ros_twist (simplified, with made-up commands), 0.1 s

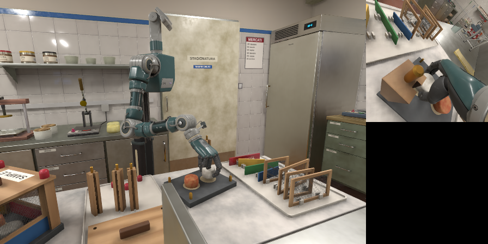R 484 -319 53, 0 0 -100, 96 -27 0, 50, tips 15 13 124, 24 78 125, 6 78 125, -10 41 58, -22 41 52. Base. Camera 717 -1018 406, -43 88 -19, 90 44 -2

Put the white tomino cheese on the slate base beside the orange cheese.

twist: {linear: {x: -0.006, y: -0.003, z: -0.030}, angular: {x: 0.00, y: 0.00, z: 0.00}}
gripper: {position: 0.035}
thumb: {thumb_x: 0.000, thumb_y: 0.000, thumb_z: 0.000}
index: {index_x: 0.000, index_y: 0.000, index_z: 0.000}
middle: {middle_x: 0.000, middle_y: 0.000, middle_z: 0.000}
ring: {ring_x: 0.000, ring_y: 0.000, ring_z: 0.000}
little: {little_x: 0.000, little_y: 0.000, little_z: 0.000}
cmd_vel: {linear: {x: 0.000, y: 0.000}, angular: {z: 0.00}}
